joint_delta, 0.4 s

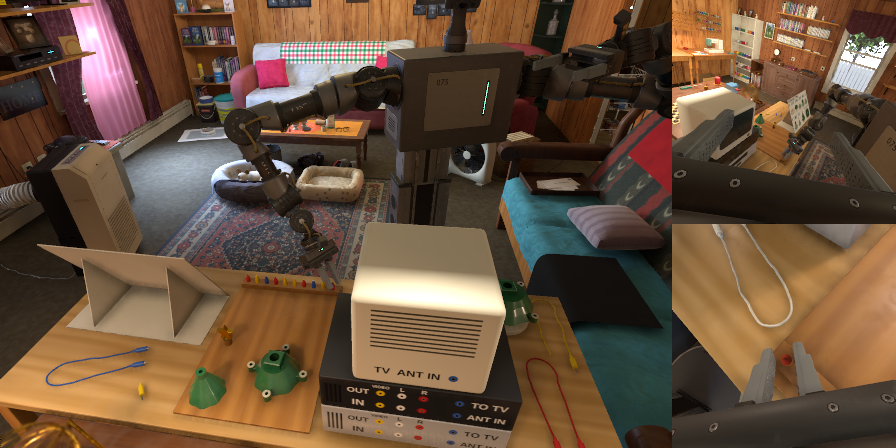R joints 38 83 -106 114 9 -11 -122, 326 -428 810, 48 34 -81, 58 -82 0, 22. L joints 78 54 -35 138 -40 15 -65, 382 98 1391, 12 -98 -14, -99 -12 0, 110. Torso joints 816. Camera 1217 -547 1600, -83 13 -54, 17 98 -3

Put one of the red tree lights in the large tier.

R494490498488508502499500
